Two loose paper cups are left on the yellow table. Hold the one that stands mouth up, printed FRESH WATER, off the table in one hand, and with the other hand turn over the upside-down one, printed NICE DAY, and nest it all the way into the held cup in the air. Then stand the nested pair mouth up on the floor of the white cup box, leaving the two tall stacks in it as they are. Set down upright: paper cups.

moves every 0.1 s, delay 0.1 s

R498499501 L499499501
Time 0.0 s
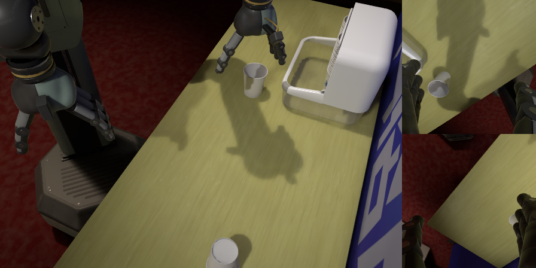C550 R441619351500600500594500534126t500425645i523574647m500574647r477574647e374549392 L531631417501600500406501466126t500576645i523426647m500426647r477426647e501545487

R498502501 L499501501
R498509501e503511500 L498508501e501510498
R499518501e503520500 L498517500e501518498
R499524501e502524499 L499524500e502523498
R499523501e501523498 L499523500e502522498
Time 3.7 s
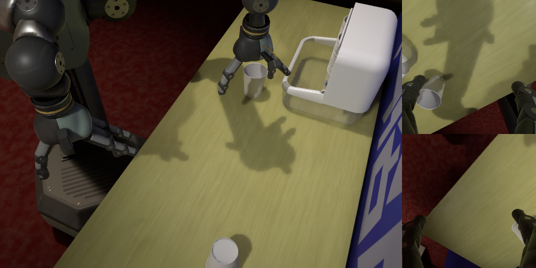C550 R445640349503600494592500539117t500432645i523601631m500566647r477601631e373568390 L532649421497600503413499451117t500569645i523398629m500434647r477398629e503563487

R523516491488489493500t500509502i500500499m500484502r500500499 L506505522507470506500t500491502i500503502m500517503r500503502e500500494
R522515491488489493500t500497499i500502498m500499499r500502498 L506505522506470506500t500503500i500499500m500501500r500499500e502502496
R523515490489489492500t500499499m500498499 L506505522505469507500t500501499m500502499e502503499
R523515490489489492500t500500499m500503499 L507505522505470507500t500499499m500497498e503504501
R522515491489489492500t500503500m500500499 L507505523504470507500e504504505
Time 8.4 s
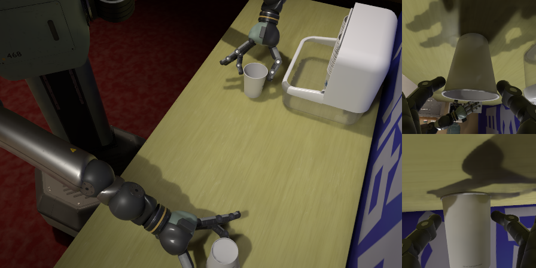C550 R511686321580551470535500594067t500452645i523598633m500538646r477598633e386628374 L543675459478578441594500465070t500548645i523400631m500460647r477400631e495604544

Rt500504500m500495500 Lt500496500m500505500
Rt500505500m500495500 Lt500496500m500505500
Rt500501500m500499500 Lt500499500m500501500
Rt500502500i500503498m500497500r500503498 Lt500498500i500500499m500504499r500499499
Ri500501499r500501499 Lt500497500i500501501r500501501
Rt500503500m500496500 Li500501501
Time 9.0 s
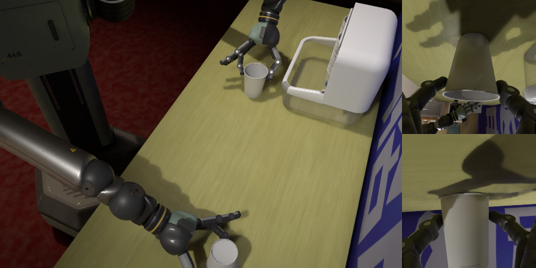C550 R511686321580551470535500594062t500455645i523599632m500535647r477599632e386628374 L543675459478578441594500465065t500546645i523401632m500463646r477400632e495604544

Ri500499501r500499501 Lr500501501
Ri500497503r500497503
Rt500503500m500496499
R498491500i500499501r500499501 L499494501i500501501r500501501
R499477500 L499484501
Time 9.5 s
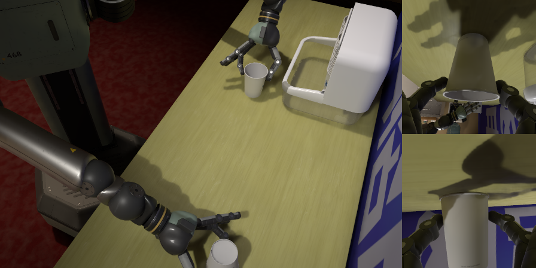C550 R511685321580551470535500594060t500455645i523597634m500534646r477597634e386627374 L543674459478578441594500465063t500545645i523401633m500464646r477401633e495603544

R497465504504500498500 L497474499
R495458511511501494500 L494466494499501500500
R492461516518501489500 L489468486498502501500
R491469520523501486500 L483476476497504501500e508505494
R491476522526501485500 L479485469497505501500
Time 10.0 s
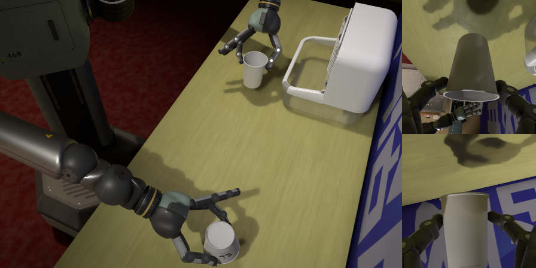C550 R509666327587546480535473590060t500456645i523598633m500533646r477598633e375619366 L539660453475576440593500462063t500545645i523402633m500464646r477402633e495601543

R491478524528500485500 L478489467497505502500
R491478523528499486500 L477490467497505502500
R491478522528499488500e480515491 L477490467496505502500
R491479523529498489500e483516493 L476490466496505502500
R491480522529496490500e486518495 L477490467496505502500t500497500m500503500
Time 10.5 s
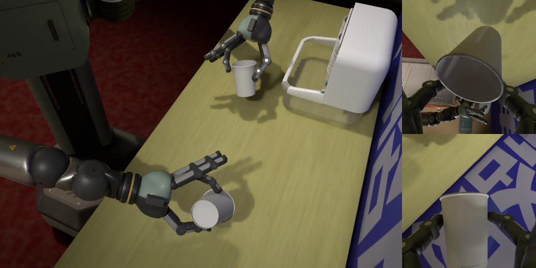C550 R505654339596529500523425562059t500456645i523598633m500533646r477598633e362626359 L527655434467572439589501454060t500543645i523402633m500466646r477402633e501606539

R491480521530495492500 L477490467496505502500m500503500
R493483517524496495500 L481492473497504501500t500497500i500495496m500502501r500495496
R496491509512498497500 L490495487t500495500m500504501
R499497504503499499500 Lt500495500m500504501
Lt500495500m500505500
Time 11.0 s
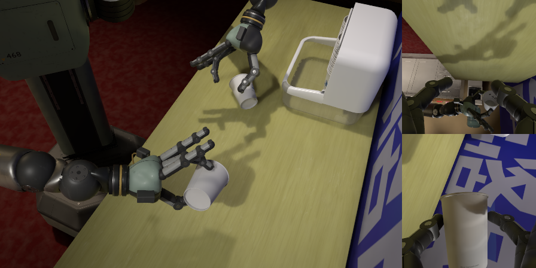C550 R502648346597519513513407534059t500456645i523598633m500533646r477598633e358633358 L520652423463569438586500449051t500539645i523400631m500470647r477399631e506609534

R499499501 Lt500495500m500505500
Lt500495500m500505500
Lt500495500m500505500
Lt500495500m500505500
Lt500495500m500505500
